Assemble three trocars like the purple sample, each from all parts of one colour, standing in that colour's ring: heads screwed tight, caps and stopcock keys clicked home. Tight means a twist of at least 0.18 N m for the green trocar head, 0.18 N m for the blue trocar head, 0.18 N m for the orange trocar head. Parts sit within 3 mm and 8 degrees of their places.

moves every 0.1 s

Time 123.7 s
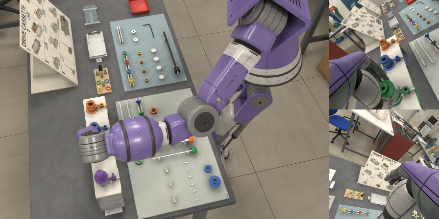C556 R486667487500600500401500511096t515488623i521606624m504606625r487607622e511629559 L448747381500600500539500408033t515478624i524430625m506430625r490457555e524701382

L500500499500537500500
L500500499500520500500
hold
hold
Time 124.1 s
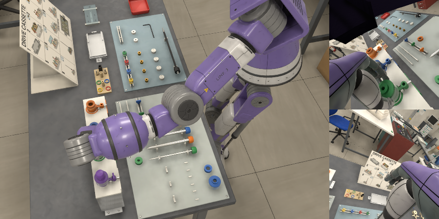C556 R486667487500600500401500511096t515488623i521606624m504606625r487607622e511630559 L448747381499600500514500401033t515478624i524430625m506430625r490457555e513692385

Lt501483496i498508498m500508497
Lt500493499i499503499m500503499
L500501500500501499500t500501500i500499500m500499500
Lt500501500m500499500
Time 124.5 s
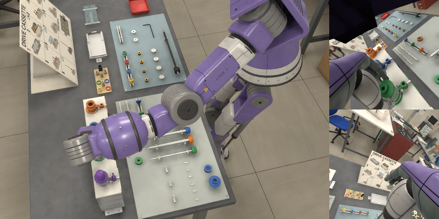C556 R486667487500600500401500511096t515488623i521606624m504606625r487607622e511629559 L448747380500600500514500401035t515479624i524428625m506428625r490457555e513692385

Lt500502500i500499500m500499500
Lt500502500i500498500m500498500
Lt500505500i500495500m500495500r500500501
Lt500506500i500493500m500493500r500501505
Lt500504500i500496500m500495500r500502507
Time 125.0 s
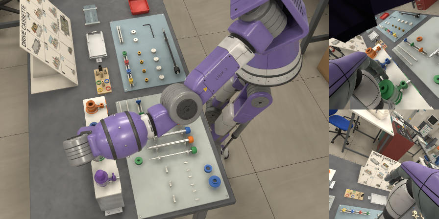C556 R486667487500600500401500511096t515488623i521606624m504606625r487607622e511629559 L448747380500600500513500401046t515484624i524423625m506423625r490458557e512691385

Lm500498500r500502507
L500500500500498500500r500501505
L500500500499484500500r500500503
L500500499499467500500r500500502
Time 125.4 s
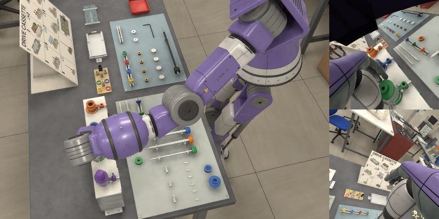C556 R486667487500600500401500511096t515488623i521606624m504606625r487607622e511629559 L448747381500600499521499402050t515486624i524422625m506421625r490460565e515694384

L501500499500455501500
L501500499501448501500e551538494
L501500500501445501500
L500500501500445501500
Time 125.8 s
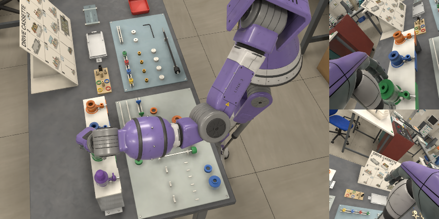C556 R486667487500600500401500511096t515488623i521606624m504606625r487607622e511629559 L448747380501600499573499431050t515486624i524422625m506421625r490460566e535709381

L500500501500445501500e529528515
L500500501500444501500
L500500500500444500500
L499500500500444500500
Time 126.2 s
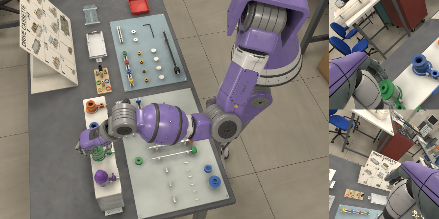C556 R486667487500600500401500511096t515488623i521606624m504606625r487607622e511629559 L448747380500600500599500512050t515486624i524422625m506421625r490460566e543719389

L499501500500443500500
L500501501500443500500
L500500501499443500500
L499500501499444499500
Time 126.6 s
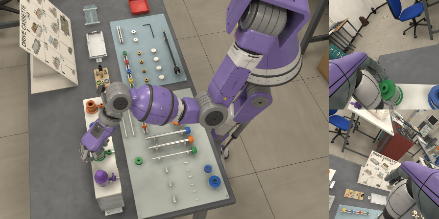C556 R486667487500600500401500511096t515488623i521606624m504606625r487607622e511629559 L448747380499600501568500573050t515486624i524422625m506421625r490460566e535724406

L499500502499445499500
L499500502500445499500
L499500502500444498500
L499500501500443498500
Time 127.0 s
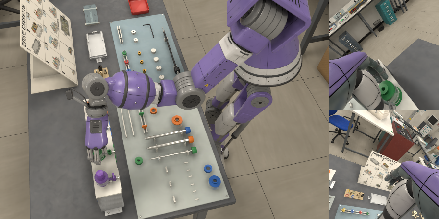C556 R486667487500600500401500511096t515488623i521606624m504606625r487607622e511629559 L448747380499600501486499599050t515486624i524422625m506421625r490460566e517717419

L500499502499454498500
L500499502499476499500
hold
L501500501
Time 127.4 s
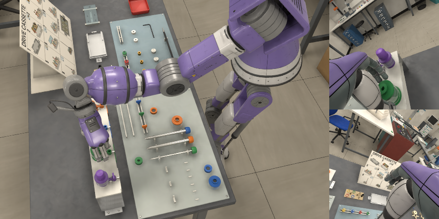C556 R486667487500600500401500511096t515488623i521606624m504606625r487607622e511629559 L448747380500600499447500585050t515486624i524422625m506421625r490460566e507707422

hold
hold
Lt500495500i500505500m500505500
hold
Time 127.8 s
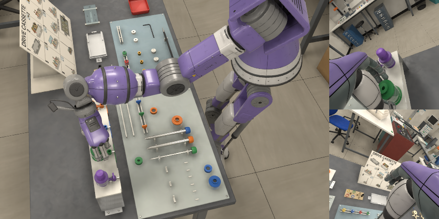C556 R486667487500600500401500511096t515488623i521606624m504606625r487607622e511629559 L448747381500600499447500585045t515483624i524424625m506423625r490460566e507707422

Lt500495500i500505500m500505500
Lt500496500i500504500m500505500
Lt500496500i500504500m500505500
Lt500499500i500504500m500505500
Lt500496499i499501500m500502499
